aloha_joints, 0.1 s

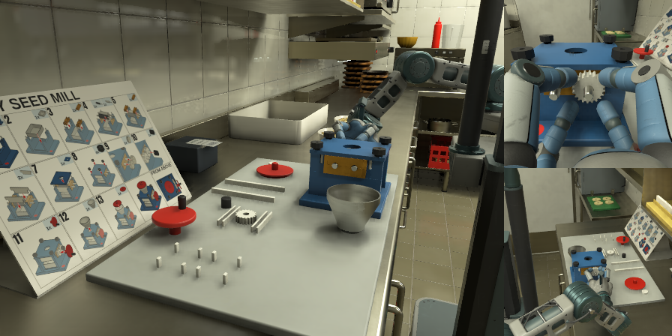R joints -35 -80 72 77 -77 -21 78, -304 435 954, -100 -1 0, 0 71 -71, 41, tips 0 -30 157, 30 0 157, 0 30 157, -30 0 157. Torso joints 575. Base. Camera -1268 263 1199, 87 39 -30, 41 -91 1
[-0.616, -1.389, 1.257, 1.345, -1.340, -0.363, 1.365, 0.25, 0.000, -0.030, 0.157, 0.030, 0.000, 0.157, 0.000, 0.030, 0.157, -0.030, 0.000, 0.157, 0.575, 0.000, 0.000, 0.000]

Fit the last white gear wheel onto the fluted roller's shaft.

[-0.564, -1.394, 1.260, 1.351, -1.370, -0.326, 1.347, 0.27, 0.000, -0.031, 0.157, 0.030, 0.000, 0.157, 0.000, 0.031, 0.157, -0.032, 0.000, 0.157, 0.575, 0.000, 0.000, 0.000]
